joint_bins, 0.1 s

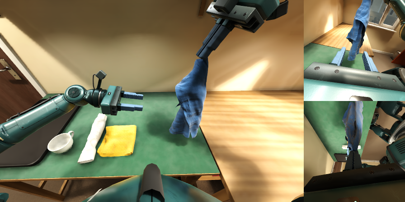R joints 131 45 -95 94 -43 90 129, 401 -133 1231, -1 43 -90, -95 -27 -13, 2. L joints 50 54 -51 117 128 -42 124, 411 46 1056, 5 -98 -18, -100 -5 -1, 52. Torso joints 372. Base. Head 0 40. Camera 114 0 1310, 77 0 -64, 0 -100 0

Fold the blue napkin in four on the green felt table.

128 128 128 128 128 128 128 5 135 129 115 137 107 148 151 114 128 128 128 128 128 128
